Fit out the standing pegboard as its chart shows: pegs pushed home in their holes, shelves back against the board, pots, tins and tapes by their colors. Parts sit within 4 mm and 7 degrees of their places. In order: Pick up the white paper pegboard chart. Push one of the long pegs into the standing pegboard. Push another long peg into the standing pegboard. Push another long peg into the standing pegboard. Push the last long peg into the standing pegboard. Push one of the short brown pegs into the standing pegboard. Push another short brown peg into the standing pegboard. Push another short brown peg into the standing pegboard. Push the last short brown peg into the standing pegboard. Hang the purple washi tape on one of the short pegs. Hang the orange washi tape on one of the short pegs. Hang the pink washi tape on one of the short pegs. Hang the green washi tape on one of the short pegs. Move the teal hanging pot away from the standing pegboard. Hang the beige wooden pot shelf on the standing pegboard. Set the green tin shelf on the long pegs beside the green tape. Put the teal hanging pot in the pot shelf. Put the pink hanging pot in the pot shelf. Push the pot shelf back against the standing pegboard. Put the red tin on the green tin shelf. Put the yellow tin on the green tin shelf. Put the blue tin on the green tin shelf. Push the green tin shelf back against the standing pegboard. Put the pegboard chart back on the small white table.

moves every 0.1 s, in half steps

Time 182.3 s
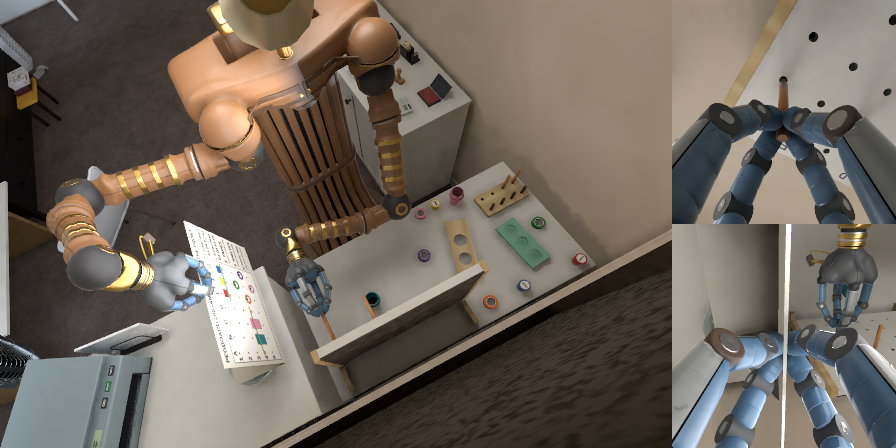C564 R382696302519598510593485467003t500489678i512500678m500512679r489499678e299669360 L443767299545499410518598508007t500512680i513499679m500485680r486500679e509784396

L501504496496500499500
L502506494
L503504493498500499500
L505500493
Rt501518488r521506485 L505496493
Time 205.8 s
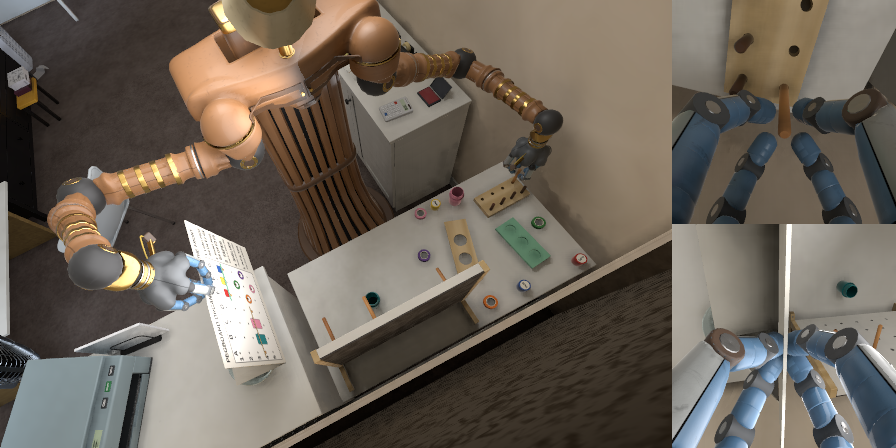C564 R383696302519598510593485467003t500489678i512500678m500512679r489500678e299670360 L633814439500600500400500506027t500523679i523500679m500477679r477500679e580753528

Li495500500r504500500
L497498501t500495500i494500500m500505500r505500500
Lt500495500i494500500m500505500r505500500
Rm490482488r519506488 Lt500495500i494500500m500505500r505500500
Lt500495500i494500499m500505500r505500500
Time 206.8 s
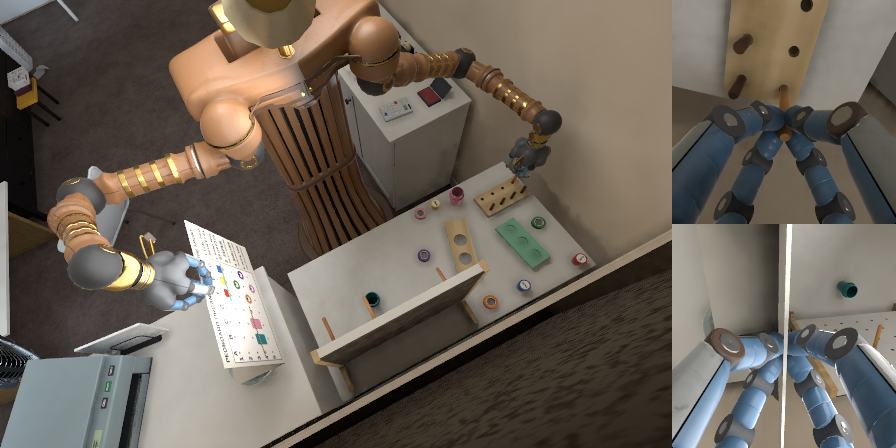C564 R383696302519598510593485467002t500489678i512500678m500512678r489500678e299670360 L633814439500600500400500506008t500513679i512500679m500486679r485500679e579754528

Li494500496
Lt500497498r506500497
hold
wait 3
L499496502
L499482502
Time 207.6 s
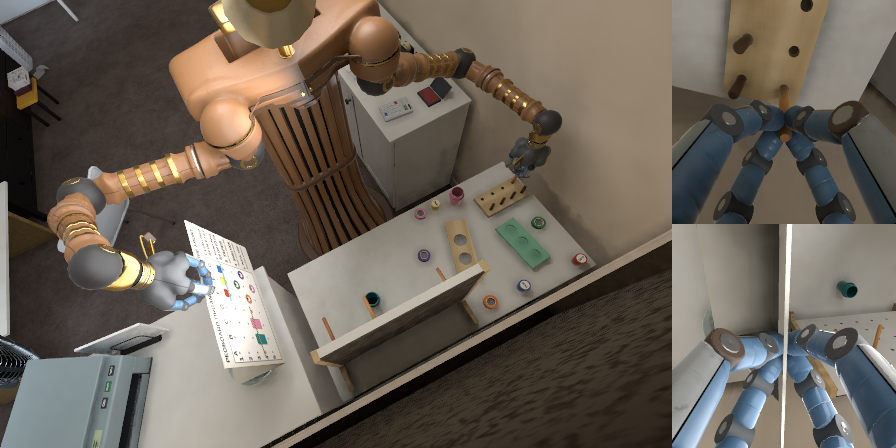C564 R383696302519598510593485467002t500489678i512500678m500512678r489500678e299670360 L633814440500600500400500506008t500514679i512500679m500486679r485500679e579754528

L499464502
L499452502
L497444497
L490428483e531446498
L479420466498504499500e540426497
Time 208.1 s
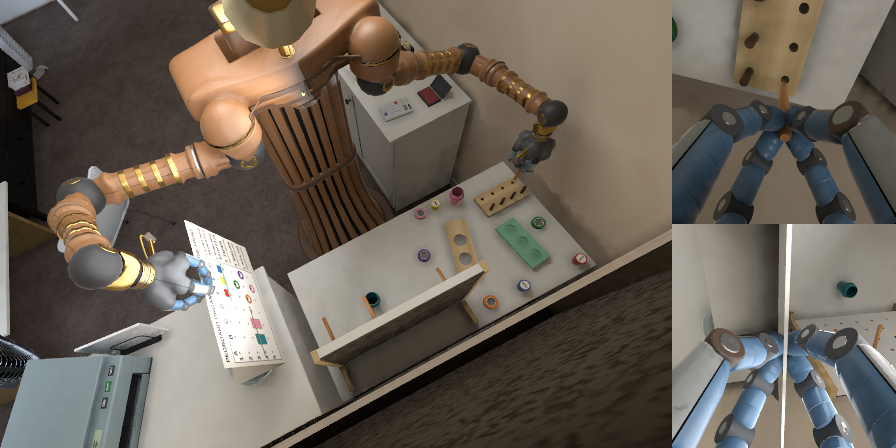C564 R383696302519598510593485467002t500489678i512500678m500512678r489500678e299670360 L632800438500600500400500506008t500514679i512500679m500486679r485500679e583746529

L465438443494508498500e532454485
L449466423490512494500e520494471
L441490416489514491500e513516468
L437506416489514491500e510524465
L434516417487514490500
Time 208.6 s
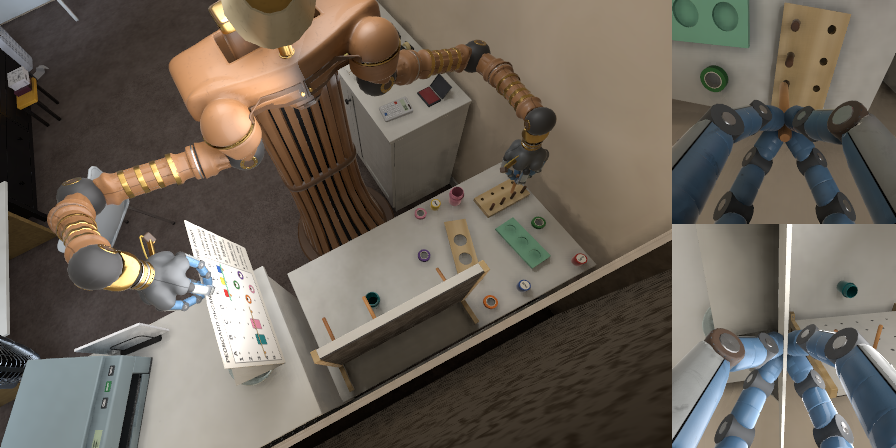C564 R382696302519598510593485467002t500489678i512500678m500512678r489500678e299670360 L619792417507599492402508517008t500514679i512500679m500486679r485500679e589743522

L433520419487516488500
L430522422488516487500e503532460
L427522425488516487500e503530460
L426524427489514485500e502534458
L425526431489514485500e504532454
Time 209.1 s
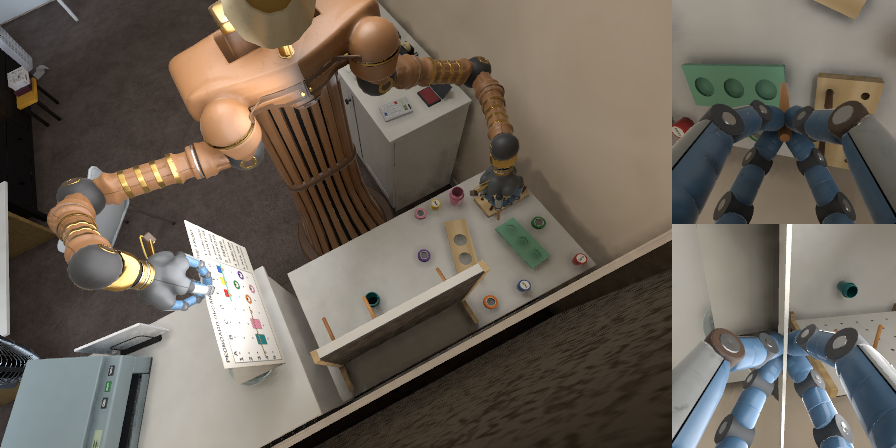C564 R382696302519598510593485467002t500489678i512500678m500512678r489500678e299669360 L600799395517597481407523529008t500514679i512500679m500486679r485500679e590752511

L422524432489516485500e502530451
L419522433488516482500e502530447
L419522435489516480500e500530442
L416522436489518480500e500530435
L415518438489518478500e500528431
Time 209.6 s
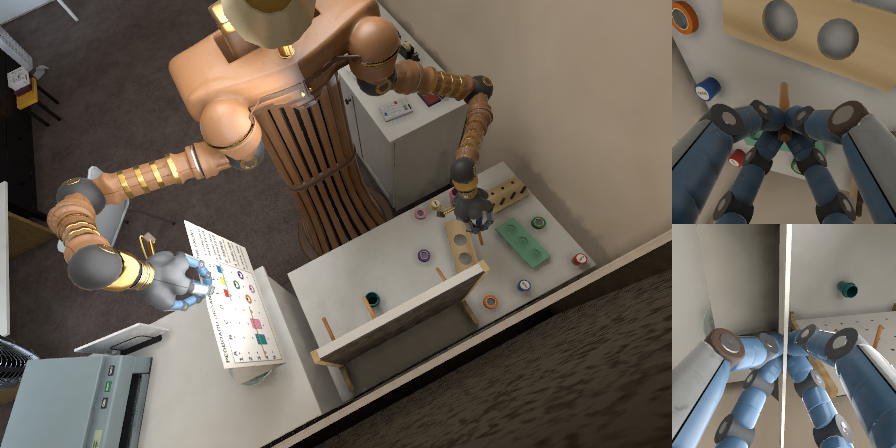C564 R382696302519598510593485467002t500489678i512500678m500512678r489500678e299669360 L578805375530590468418541540008t500514679i512500679m500486679r485500679e591760495

L414518440489516478500e498528424
L411514442488516476500e496526419
L410514444488518476500e492524413
L408512445489518474500e489524405
Ri483489489 L408510450488518471500t500496498i495500498e475536408
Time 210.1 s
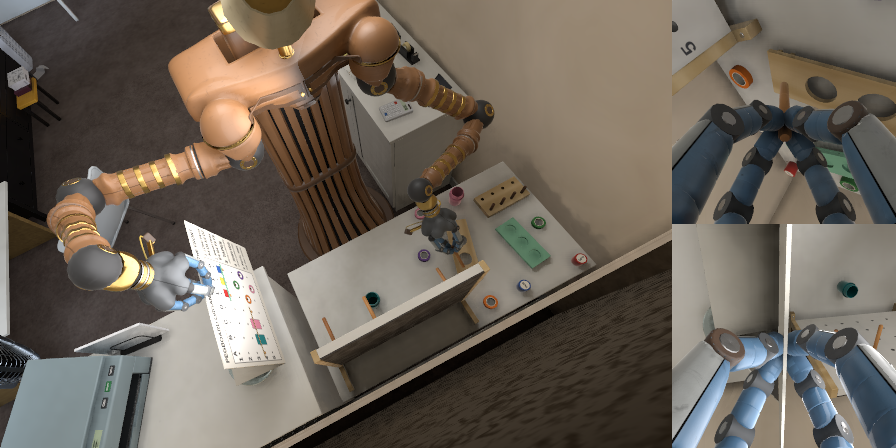C564 R382696302519598510593485467002t500489678i512500678m500512678r489500678e299669360 L554809358543578454437562546008t500514679i512500679m500486679r485500679e589767471

L405508451488520471500e466538409
L405504453489520470500e465528400
L404502455487518469500e464516391
L403500457487518467500e459512388
L402496458488520465500e452508390
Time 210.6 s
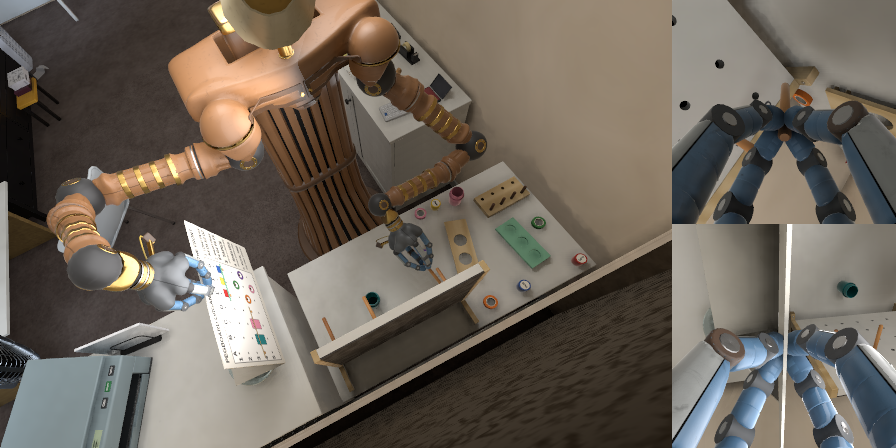C564 R382696302519598510593485467002t500489678i512500678m500512678r489500678e299669360 L528809344553557438467582547008t500513679i513500679m500486679r485500679e579774443

L402492460486522464500e445508396
L402488460485522462500e431530425
L404486461484522459500e419552461
L408484465483524456500e421556483
L415482465484524455500e433548495
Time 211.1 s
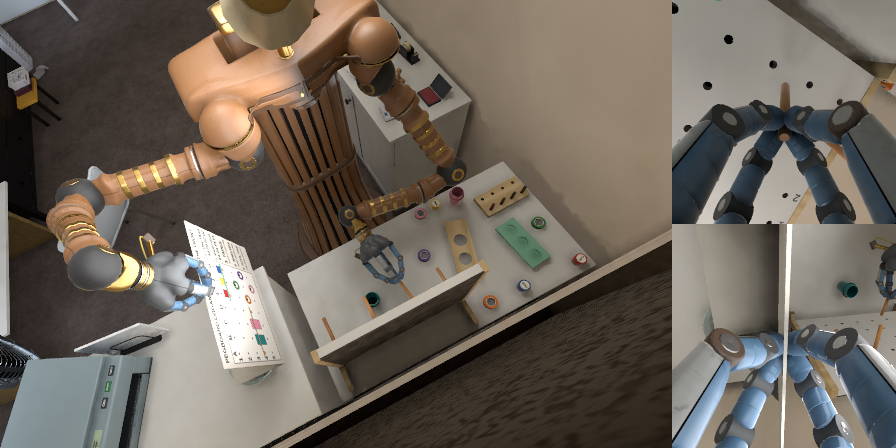C564 R382696302519598510593485467002t500489678i512500678m500512678r489500678e299669360 L501805332555528421509592538008t500513679i513500679m500486679r485500679e559784426

L433482464484524455500e452532500
L452482463485524457500e476516501
L478488469488520467500e500498496
L496496479492512477500
L504498491496506490500
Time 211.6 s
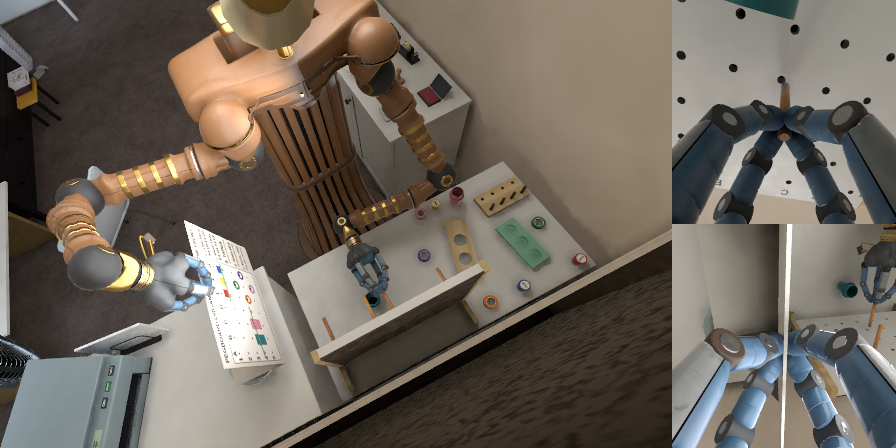C564 R382696302519598510593485467002t500489678i512500678m500512678r489500678e299669360 L489801323546501411545586524008t500513679i513500679m500486679r485500679e553787425

L505498498499504497500
hold
hold
hold
Li494500497r505499498
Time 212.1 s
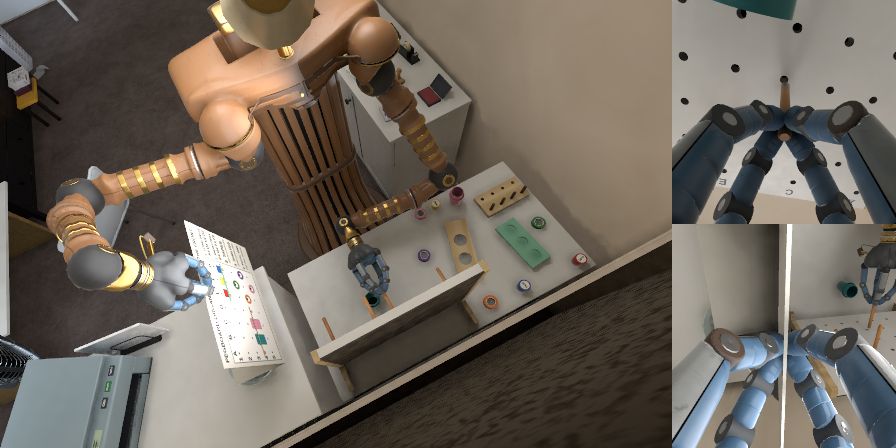C564 R382696302519598510593485467002t500489678i512500678m500512678r489500678e299669360 L490801322544500410547585523008t500513679i513500679m500486679r485500679e554786424

hold
L503498503
hold
hold
hold
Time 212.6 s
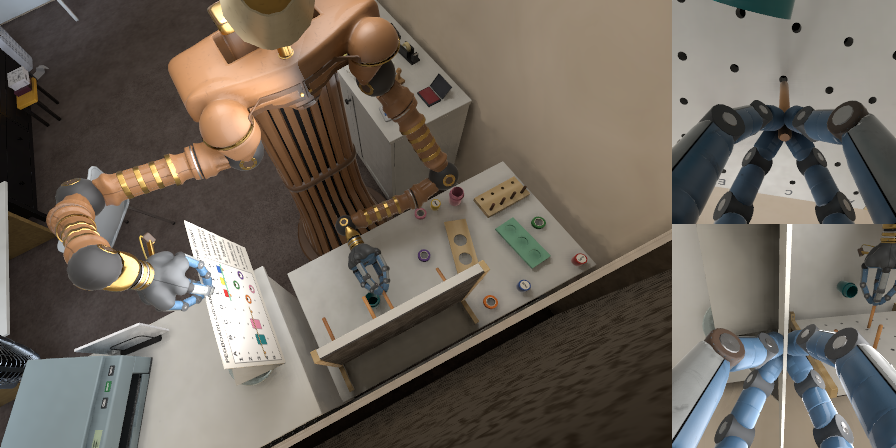C564 R382696302519598510593485467002t500489678i512500678m500512678r489500678e299669360 L490801322544500410547585523008t500513679i512500679m500486679r485500679e554786425

L499500502498500499500
L501504498
L500506496498498499500
L500504494
L503502493498500499500
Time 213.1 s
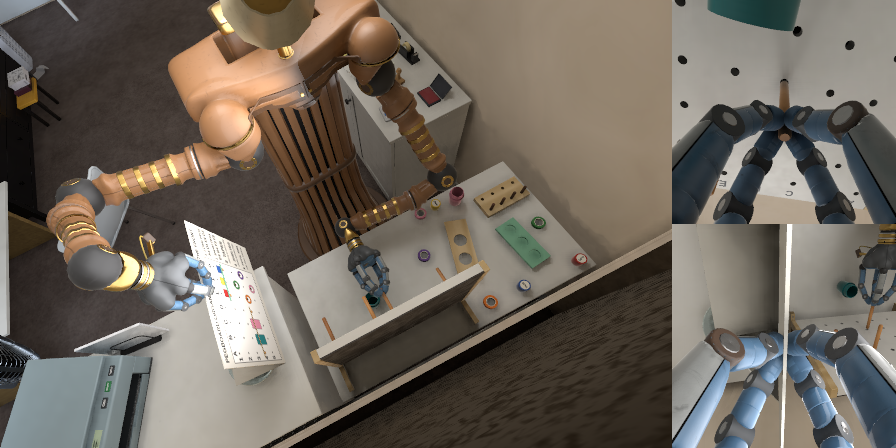C564 R382696302519598510593485467002t500489678i512500678m500512678r489500678e299669360 L490802321545498411547585522008t500513679i512500679m500486679r485500679e553787424

L507498492
L507498494
L507498494
L507498492
L506498491
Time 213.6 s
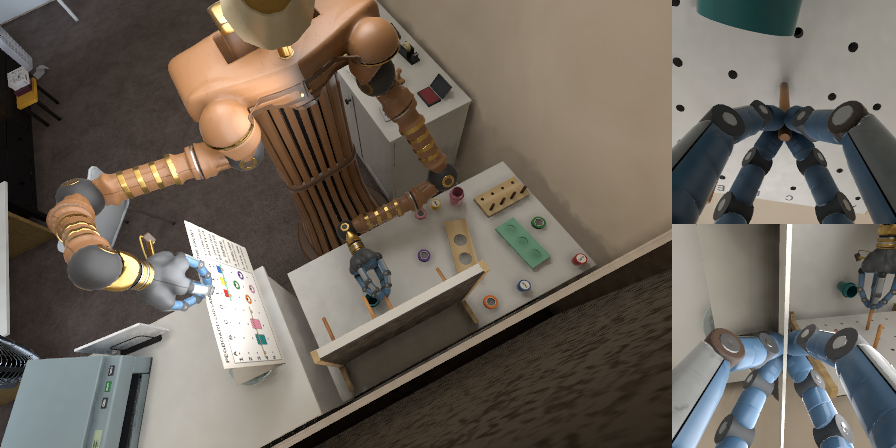C564 R382696302519598510593485467002t500489678i512500678m500512678r489500678e299669360 L491802318545498411547585521008t500513679i512500679m500486679r485500679e554786424

L505498493
L505498493
L507498494
L507498494
L506498491
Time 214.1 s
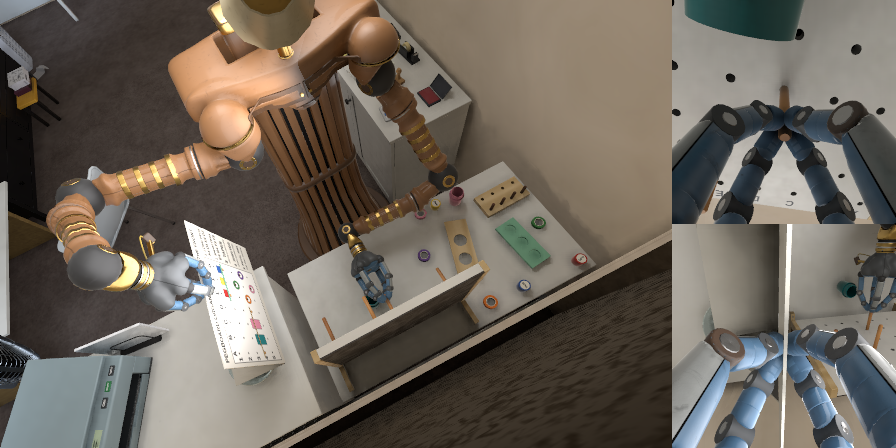C564 R382696302519598510593485467002t500489678i512500678m500512678r489500678e299669360 L493802315545498411547585521008t500513679i512500679m500486679r485500679e554786423

L506498491
hold
hold
Lm500505497r506501497
hold
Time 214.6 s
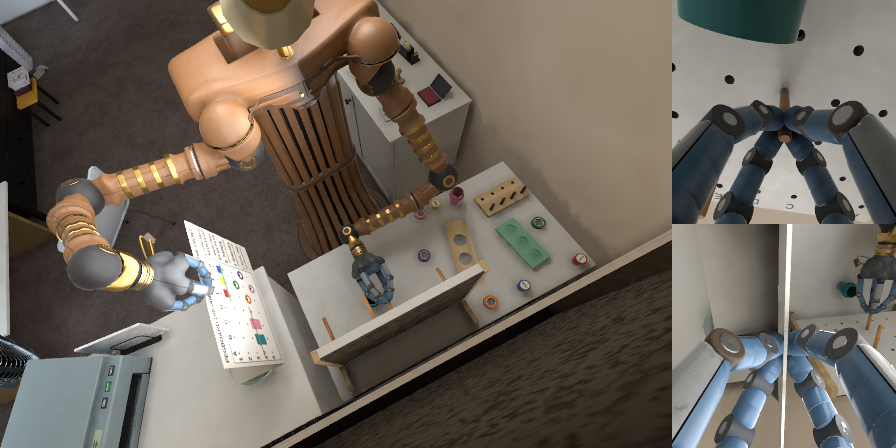C564 R382696302519598510593485467002t500489678i512500678m500512678r489500678e299669360 L493802314545498411547585521007t500513679i512500679m500486679r485499679e554786423

Lt500497498i495500497r505501497
L502498501t500499499i498500499m500502499r502500499
Lt500501500i501500500m500500501r499500500
Lt500501500m500499500r499500500
Lt500502500i502500500m500498500r498500500
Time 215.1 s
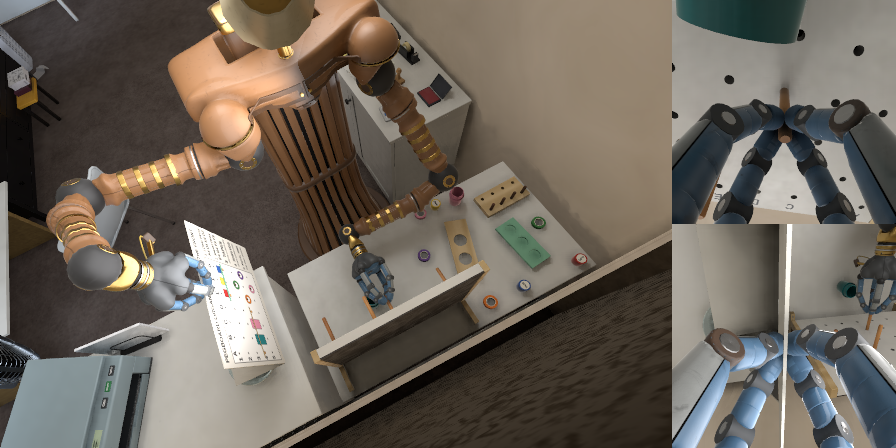C564 R382696302519598510593485467002t500489678i512500678m500512678r489500678e299669360 L493802314545498411547585522010t500515679i513500679m500485679r484499679e554786423

Lt500502500i502500500m500497499r498500500
Lt500504500i505500500m500495500r495500500
Lt500507500i510500500m500492500r493500500
hold
Lt500504500i506500500
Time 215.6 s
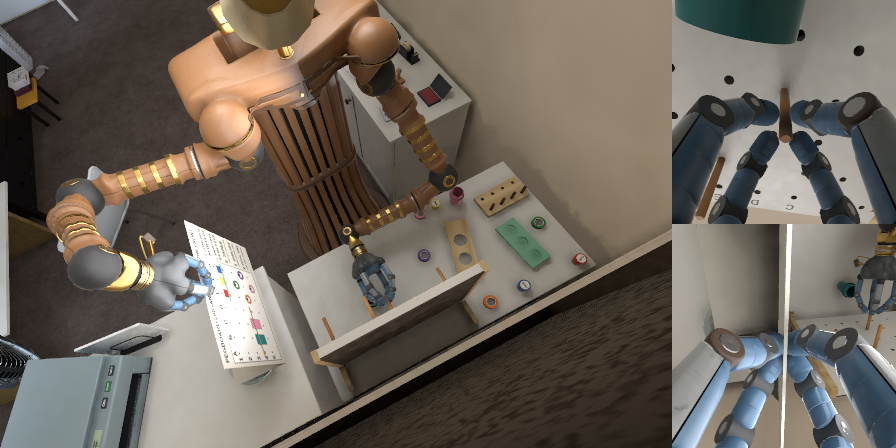C564 R382696302519598510593485467002t500489678i512500678m500512678r489500678e299669360 L493802314545498411547585522024t500522679i522500679m500478678r477499679e554786423

Lt500502500
hold
Lr500501500
L493500517
L486500535
L482498544501498503500e493510508
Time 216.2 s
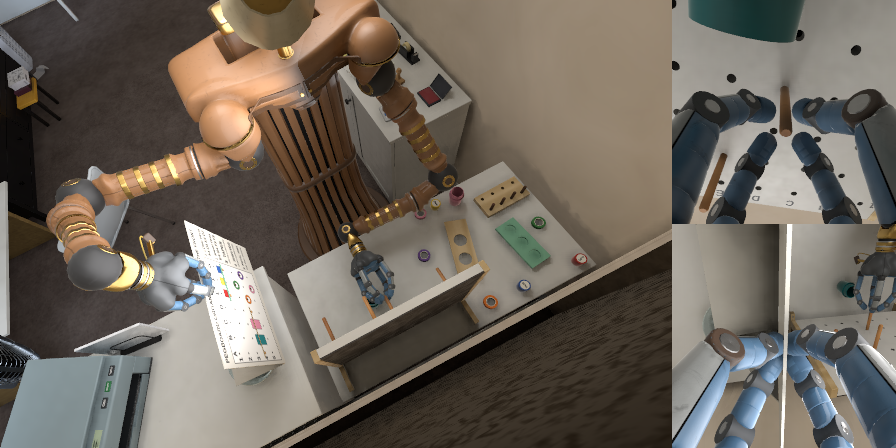C564 R382696302519598510593485467002t500489678i512500678m500512678r489500678e299669360 L492802317544498410547585522028t500524679i524500679m500476679r476500679e554786424

L486500544503496508500e491512511
L520510542509490521500e499516530
L560520537514482534500e513518553
L585528541515478536500e527512567
L592530546516480535500e534504570
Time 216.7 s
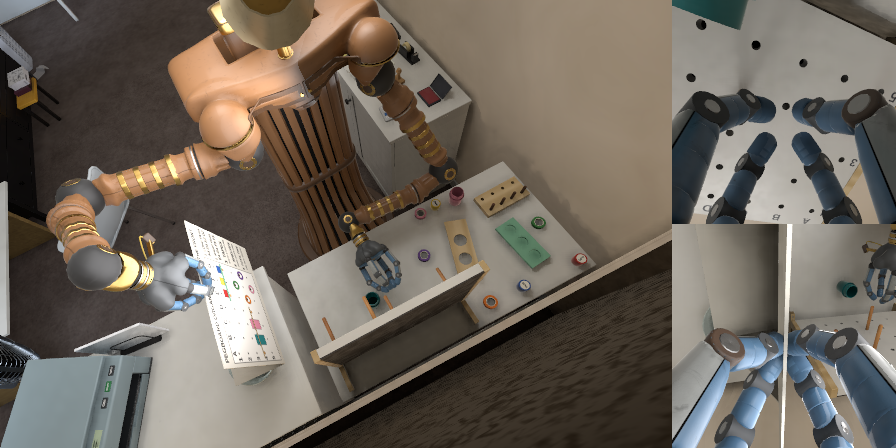C564 R382696302519598510593485467002t500489678i512500678m500512678r489500678e299669360 L501807328553517417525591534028t500524679i524500679m500476679r476500679e557790435

L593528548517482533500e540498572
L593526548518482531500e542494573
L591524552518482531500e539490574
L590522554516482530500e538486578
L592520556517482528500e537482580
